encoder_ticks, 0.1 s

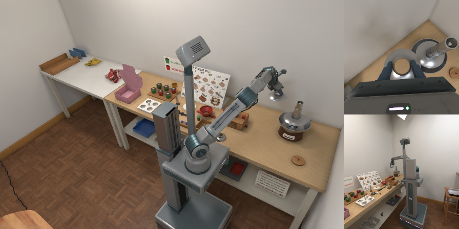R joints -54 49 44 62 -54 55 -135, 282 712 1083, 29 45 -85, 83 -55 -1, 51. Torso joints 518. Base. Camera 560 -749 2069, -51 58 -64, 80 59 -10
1429,2600,2548,2756,1431,2678,517,51,518,0,0,2048

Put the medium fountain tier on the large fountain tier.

1445,2611,2550,2672,1453,2732,469,41,518,0,0,2048
